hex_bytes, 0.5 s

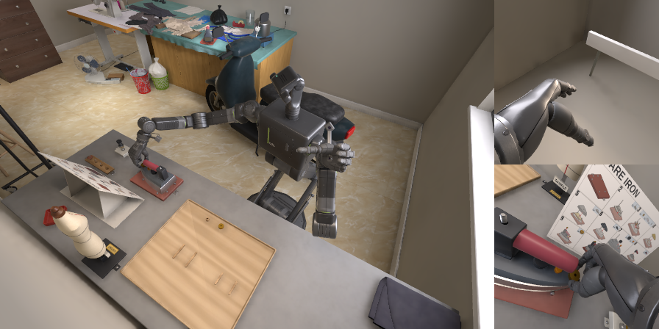R -526 983 879, 2 100 1, -59 2 -81, 11, tips 13 28 124, 16 63 125, 7 45 70, -10 42 62, -21 41 56. L 197 424 442, -80 -44 -40, -60 59 55, 96, tips 15 12 123, 21 -106 124, 4 -106 125, -13 -107 122, -28 -104 102. Base. Camera 1088, 2 74 67, 100 -3 0

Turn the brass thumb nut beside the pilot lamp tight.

800800800800800800DED7417FD7F88AC7F7800800800800800800800800800800800800800800800800000800800800800800800800800800800800800800800800800800800
